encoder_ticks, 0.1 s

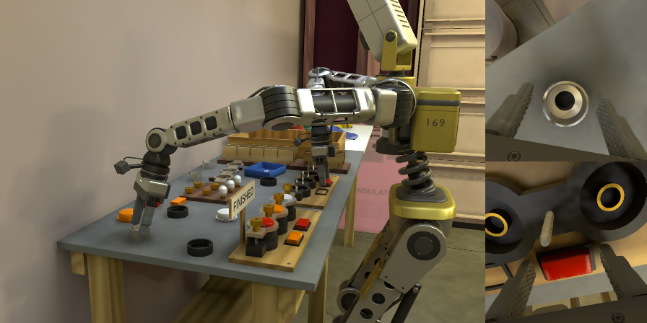R joints 100 33 -119 136 -93 66 100, 239 -108 30, -14 0 -99, -2 -100 0, 70. L joints 94 43 -122 47 -82 59 50, 602 473 34, 22 21 -95, 69 -72 0, 70. Torso joints 411. Base. Camera 65 1339 417, 30 -93 -22, -95 -31 0
3182,2429,697,3590,993,2804,3183,70,3114,2532,665,2584,1119,2719,2617,70,411,0,0,2048

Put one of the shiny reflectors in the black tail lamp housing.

3182,2429,697,3590,994,2804,3183,70,3116,2536,663,2595,1113,2712,2625,44,411,0,0,2048
